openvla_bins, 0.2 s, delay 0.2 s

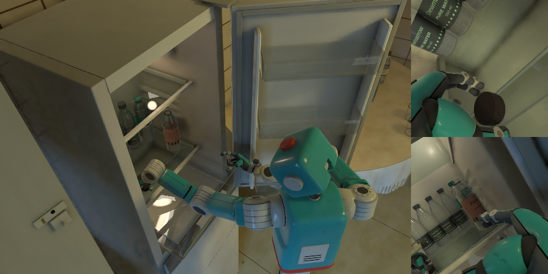R 73 92 1217, -98 16 -13, -21 -72 66, 63, tips 10 -8 81, 16 69 82, 4 70 83, -7 26 44, -14 25 40. L -235 193 1272, 7 72 69, 91 24 -35, 45, tips 10 -5 82, 16 -60 83, 4 -60 82, -7 -27 43, -15 -25 39. Camera 2143, -7 -72 -69

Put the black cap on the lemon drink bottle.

128 128 128 128 128 128 255 128 128 128 128 128 128 128 128 128 128 128 128 128 128 128 128 128 128 128 128 128 144 128 126 128 128 129 128 128 130 128 128 128 129 128 128 128
